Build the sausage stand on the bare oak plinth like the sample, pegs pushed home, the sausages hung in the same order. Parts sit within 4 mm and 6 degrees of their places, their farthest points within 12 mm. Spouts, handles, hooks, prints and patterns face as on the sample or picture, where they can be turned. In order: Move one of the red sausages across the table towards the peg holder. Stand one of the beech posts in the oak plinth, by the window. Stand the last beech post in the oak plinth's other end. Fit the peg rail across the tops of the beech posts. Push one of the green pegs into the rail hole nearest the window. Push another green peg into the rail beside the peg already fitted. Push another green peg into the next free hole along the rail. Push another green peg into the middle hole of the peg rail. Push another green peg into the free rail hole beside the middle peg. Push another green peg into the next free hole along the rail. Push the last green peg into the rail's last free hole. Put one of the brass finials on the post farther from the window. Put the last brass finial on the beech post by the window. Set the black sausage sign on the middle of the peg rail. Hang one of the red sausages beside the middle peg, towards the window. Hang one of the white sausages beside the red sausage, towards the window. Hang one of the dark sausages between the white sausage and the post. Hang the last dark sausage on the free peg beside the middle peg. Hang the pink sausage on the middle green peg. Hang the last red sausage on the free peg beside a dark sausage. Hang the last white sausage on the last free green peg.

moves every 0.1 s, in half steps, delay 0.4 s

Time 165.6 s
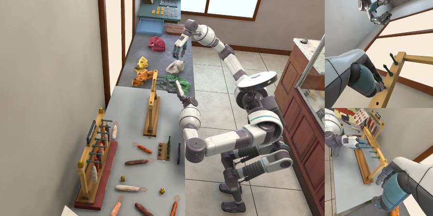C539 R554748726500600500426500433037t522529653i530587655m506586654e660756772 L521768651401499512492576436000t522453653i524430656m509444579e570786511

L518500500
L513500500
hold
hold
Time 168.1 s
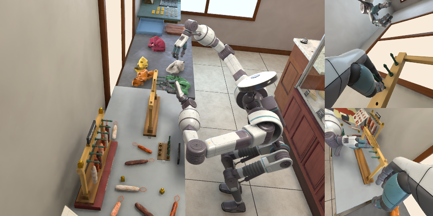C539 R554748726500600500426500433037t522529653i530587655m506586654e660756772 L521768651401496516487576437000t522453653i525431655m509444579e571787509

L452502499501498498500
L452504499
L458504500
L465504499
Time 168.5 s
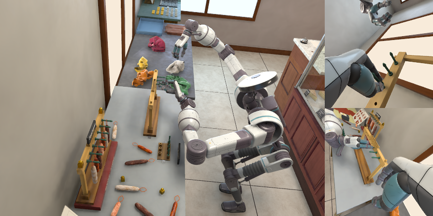C539 R554748726500600500426500433037t522529653i530587655m506586654e660756772 L519768651402496517486576437000t522453652i525430656m509444579e571787509

hold
hold
hold
L474502499t501493498i501509497
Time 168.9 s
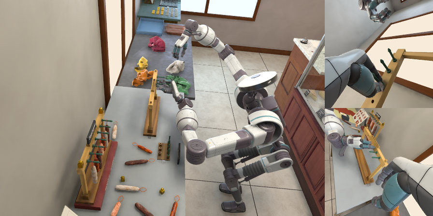C539 R554748726500600500426500433037t522529653i530587655m506586654e660756772 L514768651402497517486577437000t521452652i525430656m509444579e571788509

L478502499t500501500i500501500
L485502500i500499500e499490497
L491500500t500501500e499490497
L496500500t500502500i500500499
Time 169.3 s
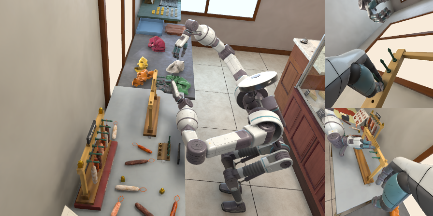C539 R554748726500600500426500433037t522529653i530587655m506586654e660756772 L514768651402497517487577437000t522452652i525430656m509444579e571788509

L497500501500500500500i500499499
L498500499t500506500i499495499m500500501
L500500500t500512501i499490499m500499504
L507500499t500516502i498490500m500501508
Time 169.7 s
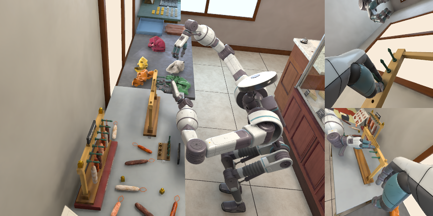C539 R554748726500600500426500433037t522529653i530587655m506586654e660756772 L514768651402497517487577437000t522453652i525428656m509444579e571787509

L521500499t500516501i499494500m500502510
L538500498t500510501i500499500e501498498
L556498498t500499500i500501500m500500503e501496498
L564496495t500494500m500500503e502496496
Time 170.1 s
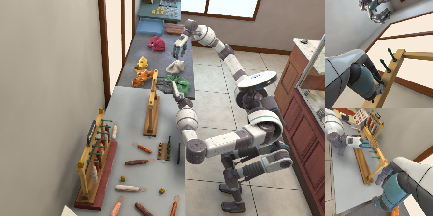C539 R553748726500600500426500433037t522529653i530587655m506586654e660756772 L515768651402497517487577437007t521460652i524422654m509444581e571787509

L559494492498498495500e501492494
L534482483497498488500e504474486
L509468471494496480500m500500502
L486458460492496470500
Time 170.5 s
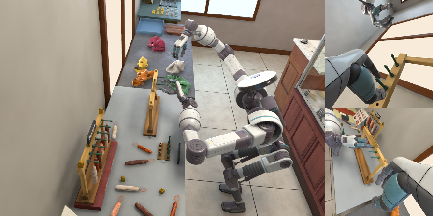C539 R553748726501600500426500433037t522529653i530587655m506586654e660756772 L522768651402497517487577437019t521472653i523418655m509446590e571787508

L476458453493496464500e520424461
L474464446491494463500e526420453
L481474442491494463500e532426451
L488486437492494461500e536440446
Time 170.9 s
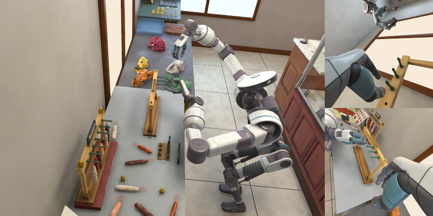C539 R553748727500600500426500433037t522529653i530587655m506586654e660756772 L530764646401508515496575434013t522466653i523419655m509446592e572781505

L495498431494494460500e540448448
L501510428494492460500
L505520423494492462500
L508524422494492462500
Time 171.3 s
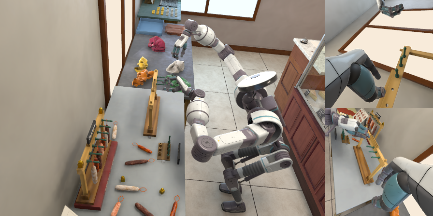C539 R553748727500600500426500433037t522529653i530587655m506586654e660756772 L525758634407535510519569430013t521466653i523419655m509446593e577766496

L508526422496492461500e548476445
L509530420496494461500e550482444
L509534420496494461500e550490446
L509534420497496459500
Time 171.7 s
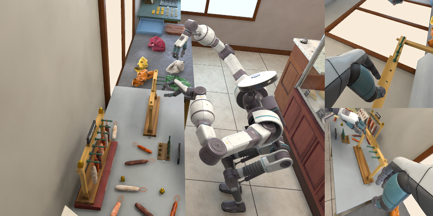C539 R554748726500600500426500433037t522529653i530587655m506586654e660756772 L526761620418557504538560429013t521466653i523419655m509446593e586758484

L509540418497496459500
L509542418499496460500
L511548419501498461500e546514458
L511552419501498461500e547518456
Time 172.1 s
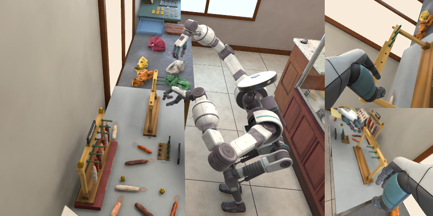C539 R554748726500600500426500433037t522529653i530587655m506586654e660756772 L529770601439579498557543430013t521466653i523419655m509446593e596755472

L510552417503498461500e545524461
L512558417503500460500e544526463
L511560419503500461500
L510560432502500468500
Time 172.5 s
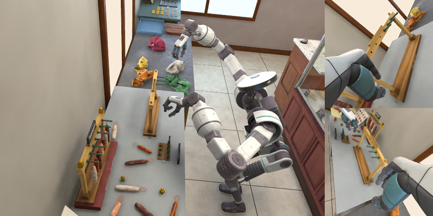C539 R553748727500600500426500433037t522529653i530587655m506586654e660756772 L531779586461592497567526431013t521466653i523419655m509446593e606758462

L508560451503500475500
L504546473500500485500
L502530490
L501514498
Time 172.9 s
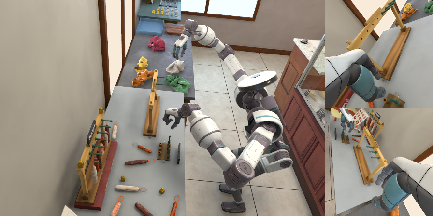C539 R554748726500600500426500433037t522529653i530587655m506586654e660756772 L536792567491600499572506431013t521466653i523419655m509446593e616763454

L500504500500500500500
hold
hold
L500504500
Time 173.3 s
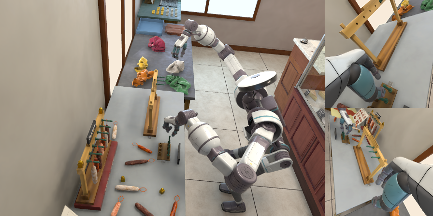C539 R553748726500600500426500433037t522529653i530587655m506586654e660756772 L537801562500600500573500431013t521466653i523419655m509446593e619767451

L500510500
L500518500
L500524500
L500530500e504502497
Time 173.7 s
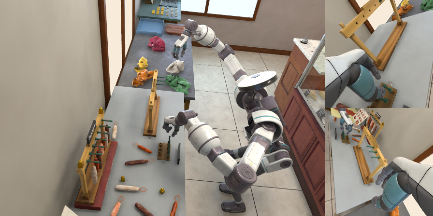C539 R554748726500600500426500433037t522529653i530587655m506586654e660756772 L537801561500600500573500431013t521466653i523419655m509446593e620768451

L500532500
L500532500
L500530500
L500532500
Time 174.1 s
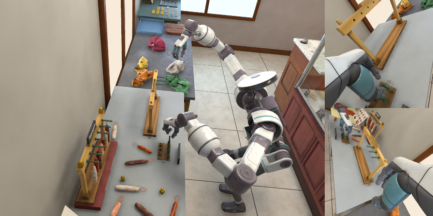C539 R554748726500600500426500433037t522529653i530587655m506586654e660756772 L537805562500600500573500431013t521466653i523419655m509446593e620769451

L500532500
L500530500
L499528502
L499522502
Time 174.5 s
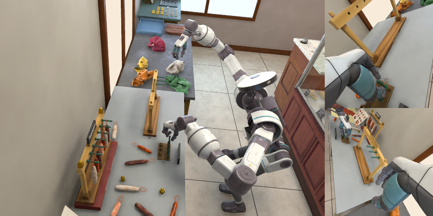C539 R554748727500600500426500433037t522529653i530587655m506586654e660756772 L537811561500600500573500431013t521466653i523419655m509446593e620770450

L500514500
hold
Lt500499500i500501500
Lt500495500i501505500
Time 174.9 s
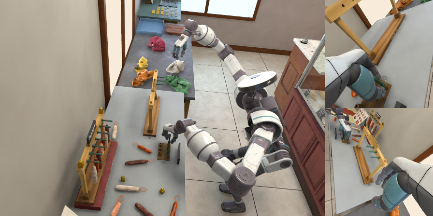C539 R554748726500600500426500433037t522529653i530587655m506586654e660756772 L537818562500600500573500431013t521466653i523419655m509446593e621773450

L500498500
Lt500496500i501505500
L500500500t500496500i500505500
L500502500t500496500i500504500
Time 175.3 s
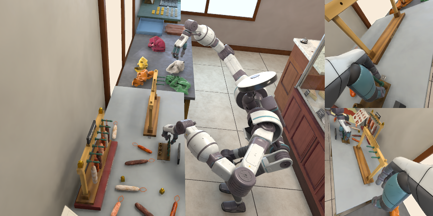C539 R554748726500600500426500433037t522529653i530587655m506586654e660756772 L537819562500600500573500431013t521466653i523419655m509446593e621774450

Lt499496500i500505500
Lt500496500i501505500
Lt500496500i501505500
Lt500496500i500501500
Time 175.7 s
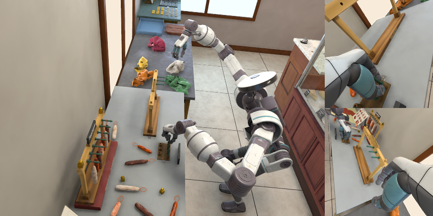C539 R553748726500600500426500433037t522529653i530587655m506586654e660756772 L537819562500600500573500431005t522460653i524425655m509446593e621774450

Lt500499499i500502499
Lt501496498i501507498m500500498
L500492500t501492497i502511496m500501496
L500480500t501489497i502513496
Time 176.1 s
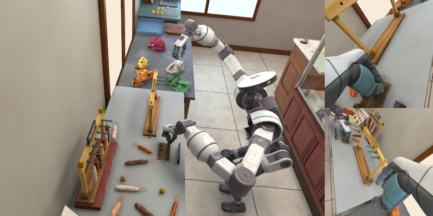C539 R553748727500600500426500433037t522529653i530587655m506586654e660756772 L537819562500600500573500431000t521456653i524429656m509446593e621774450

L501462503m500500496e496482505
L499450506499500502500t501489497m500500496e496476503
L494444522499500511500i502511496m500500496
L492448540500500520500m500500496
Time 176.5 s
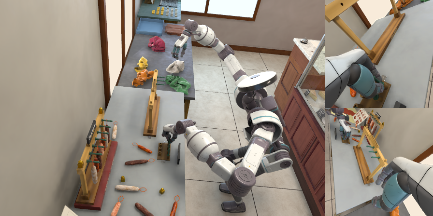C539 R553748726500600500426500433037t522529653i530587655m506586654e660756772 L537819562500600500573500431000t522455653i525431655m509446591e621774450

L486456562501502527500
L483460578502502534500m500500496
L481462584502502538500e456490532
L482462586501502540500m500500497e454488536
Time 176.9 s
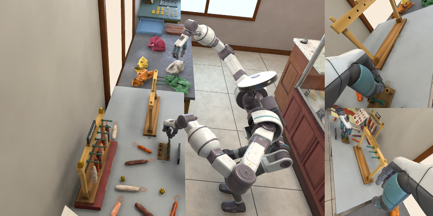C539 R554748726500600500426500433037t522529653i530587655m506586654e660756772 L536808565495600500572504431000t521455653i525432655m509447586e619770451

Re502496501 L480464586501502540500t502489497m500499498e447494542
L479462587501500540500e443500546
L477470586502500538500m500498498e440506553
L475468587504500539500e439508560
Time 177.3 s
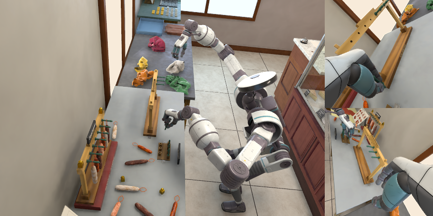C539 R553749727501600500426501433037t522529653i530587655m506586654e660756772 L531799581471596501569522430000t521455653i525431655m509446581e612767456

L476468584503500541500e441514561
L482468580503500541500e443522560
L488470574503500541500e448528560
L492470569503498541500e452524561
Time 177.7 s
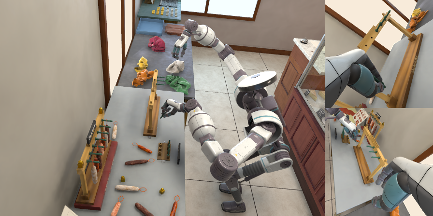C539 R554748726500600500426500433037t522529653i530587655m506586654e660756772 L525791599445584501560540431000t521454653i525431655m509445579e600767466

L500474562504498539500
L510474555504500539500
L516478547503500541500
L520478542503500541500e474532541
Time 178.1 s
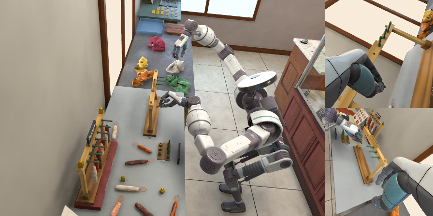C539 R553748727501600500426500433037t522529653i530587655m506586654e660756772 L521783616424565503546557432000t521454653i525431655m509444579e588770479

L524480538504500539500e478528538
L528480535502500538500e480530533
L527480532502500538500e482532534
L519482531503500537500e484528534
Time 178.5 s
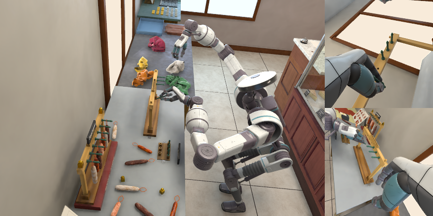C539 R554748727501600500426500433037t522529653i530587655m506586654e660756772 L522777626410544504530568433000t521454653i525431655m509444579e580776490

L502488525502500529500e488520525
L485494517501500521500e492514516
L477496507499500511500
L479498503
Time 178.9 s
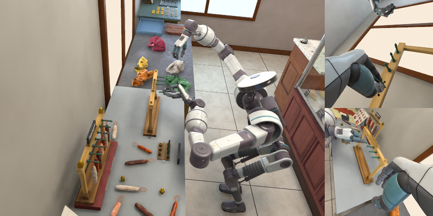C539 R554748726500600500426500433037t522529653i530587655m506586654e660756772 L528770635401514505508576435000t521454653i525431655m509444579e576782498

hold
L496502500
hold
hold
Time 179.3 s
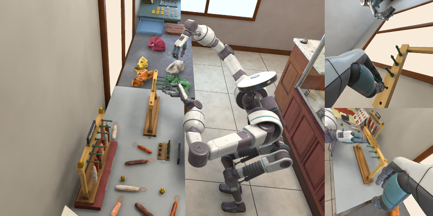C539 R553748727501600500426500433037t522529653i530587655m506586654e660756772 L525768638400502505498576435000t521454653i525431655m509444579e574785502

L500500500500502500500
L498498499500504500500
L494498499501504498500
L487500499501506498500
L485500500
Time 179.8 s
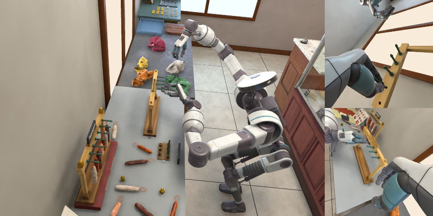C539 R553748726500600500426500433037t522529653i530587655m506586654e660756772 L524768638400502505498576435000t521454653i525431655m509444579e574785502

L483500499e502494496
L487500500
L490500502
hold
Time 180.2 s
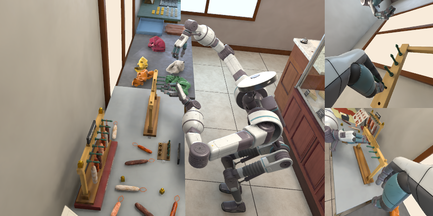C539 R554748726500600500426500433037t522529653i530587655m506586654e660756772 L523768638400502508497576436000t521454653i525431655m509444579e575785500

hold
hold
L494502499t503487495i502513495
L489502499500502500500t503486495
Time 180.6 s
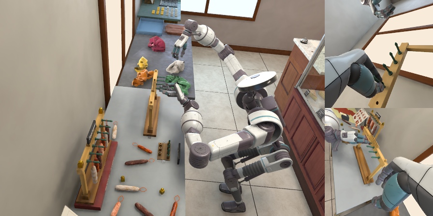C539 R554748727500600500426500433037t522529653i530587655m506586654e660756772 L520768638400502510496576436000t521454653i525431655m509444579e575784500

L481502498i502514495
L475502497500502500500
L463502498
L454504499501500498500e499494502
L453506500
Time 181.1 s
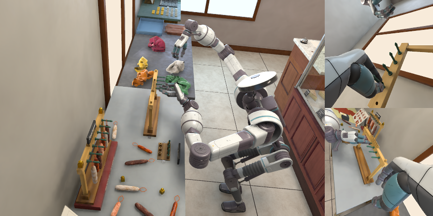C539 R554748726500600500426500433037t522529653i530587655m506586654e660756772 L520768639401502511495576436000t521454652i525431655m509444579e575785499

L456504499
L463504498
L470504499t502487496
hold
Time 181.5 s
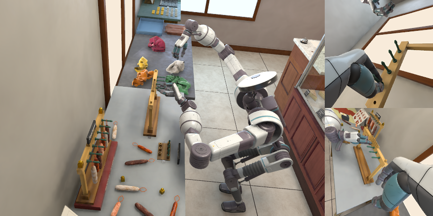C539 R554748726500600500426500433037t522529653i530587655m506586654e660756772 L516768639401503512494577436000t521453652i524431655m509444579e575785499

hold
hold
L474504499t501493498i501507497
L478504499t501500500i500501500
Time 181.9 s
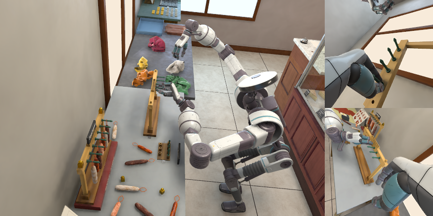C539 R555748726500600500426500433037t522529653i530587655m506586654e660756772 L513768639401503512494577436000t521454652i525432655m509444579e575785499

L485502500t500501500i500499500
L491502500
L496500500t500501500i500499500e498490504
L498500499t500501500i499498500e499490502
Lt500505500i499494500m500500501e500496500
L500500500t500511501i498487500m500500502
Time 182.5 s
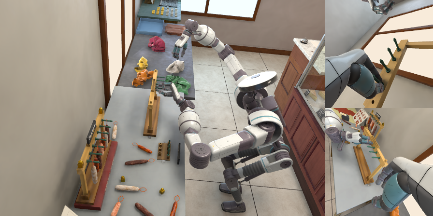C539 R554748726500600500426500433037t522529653i530587655m506586654e660756772 L513768639401503512495577436000t521455652i524431655m509444579e575785499

L507500499t500513501i498486500m500502509
L521500499t500513501i499493500m500501506
L538500498t501505500i500499500m500501508
L556498498t500498500i500502500m499500506e502496496
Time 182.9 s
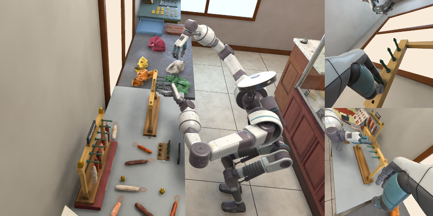C539 R553748727500600500426500433037t522529653i530587655m506586654e660756772 L514768639401503512495577436000t521456652i524429655m509444579e575784499

L562498494499500497500t500495500m499500506e503492495
L558492490500498496500m500500503e502488490
L534480474499496488500m500500502e509474480
L504464458499494479500e517452468
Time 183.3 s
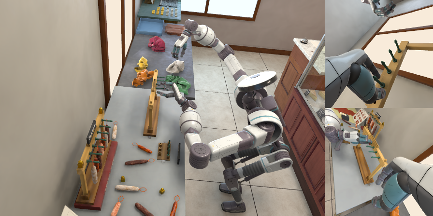C539 R553748726501600500426500433037t522529653i530587655m506586654e660756772 L518768639401503511495577436018t521470653i523417655m509446586e575785499

L477452441498494471500e528438454
L466448431496492465500e536428442
L469454426494494462500e546422440
L477464425494494462500e549430443
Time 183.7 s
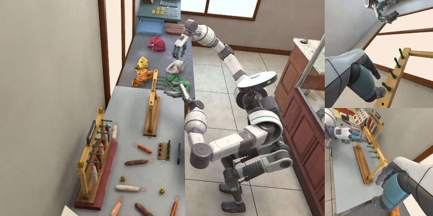C539 R553748727500600500426500433037t522529653i530587655m506586654e660756772 L529766636401507510499576436013t521466653i523418655m509446592e576781497

Re500496500 L488478426494496462500e553440443
L499494427492498461500
L511508424489500462500
L521518426486500463500
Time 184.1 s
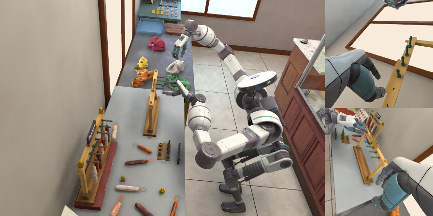C539 R553748726500600500426500433037t522529653i530587655m506586654e660756772 L523758622405530505520572434013t521466653i523418655m508446593e583767485

L528528427486500463500e559470448
L531536428487502461500
L529540428490502460500
L525542428494500462500
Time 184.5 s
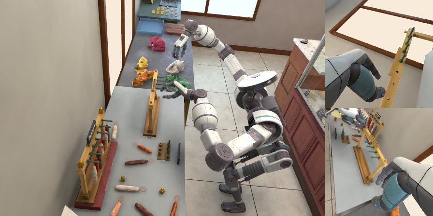C539 R554748727500600500426500433037t522529653i530587655m506586654e660756772 L523756608415552501537562431013t521465653i523418655m508446593e595757473

L518544429495498463500
L513548429496498461500e543508465
L511550430498498462500e540508470
L510550432503496461500
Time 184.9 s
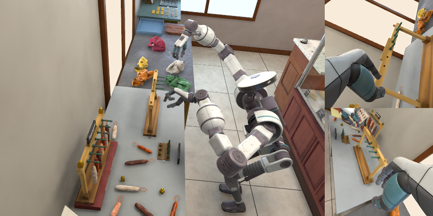C539 R554748727500600500426500433037t522529653i530587655m506586654e660756772 L530764590434575495552541425013t521465653i523418655m508446593e607754462

L505554432504494462500
L500556434506494463500
L496560434507494461500
L495560436508492464500
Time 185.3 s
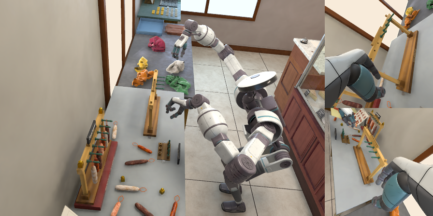C539 R553748726500600500426500433037t522529653i530587655m506586654e660756772 L534774576453588493560526425013t521465653i523418655m508446593e617756455

L496562447507494470500e520522485
L496558461506494478500e517518488
L499546478502496486500e506510496
L500532491
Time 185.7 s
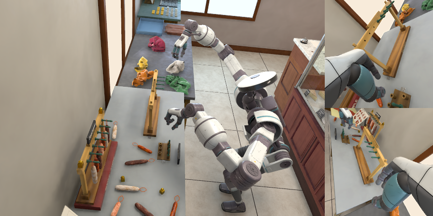C539 R554748726500600500426500433037t522529653i530587655m506586654e660756772 L536787561482598496569510428013t521465653i523418655m508446593e623762450

hold
L500504500
hold
hold
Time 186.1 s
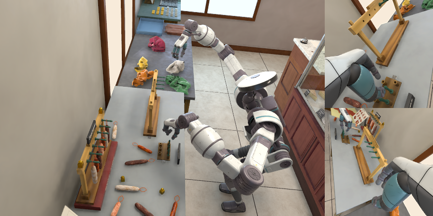C539 R554748726500600500426500433037t522529653i530587655m506586654e660756772 L536799552500600500573500431013t521465653i523418655m508446593e626766447

L499504502
L499510502
L500518500
L500526500
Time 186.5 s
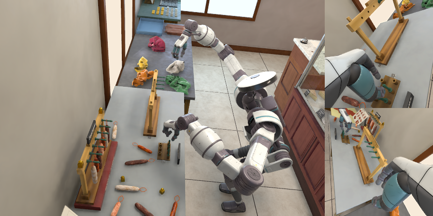C539 R554748727500600500426500433037t522529653i530587655m506586654e660756772 L536801552500600500573500431013t521465653i523418655m508446593e626766447

L500530500
L500532500
L500532500
L500532500
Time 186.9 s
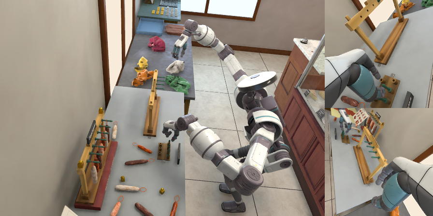C539 R553748727500600500426500433037t522529653i530587655m506586654e660756772 L536803552500600500573500431013t521465653i523418655m508446593e626767447

L500530500
L500530500
L500530500e504504497
L500528500e503500499
